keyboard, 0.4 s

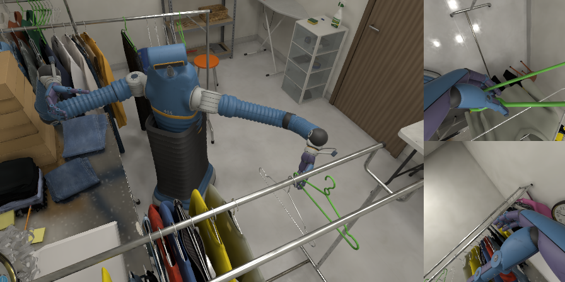R -523 667 843, 93 12 -35, -35 4 -94, 116, tips 15 -27 139, 23 111 142, 6 111 142, -11 111 137. L 392 1019 716, -59 7 -80, -10 -99 -1, 23, tips 15 -24 146, 23 -68 142, 5 -55 143, -11 -57 138. Camera 2135, 0 72 69, 100 0 0

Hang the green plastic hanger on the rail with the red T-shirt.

L> a22 r37 w6 i2 j1 x15
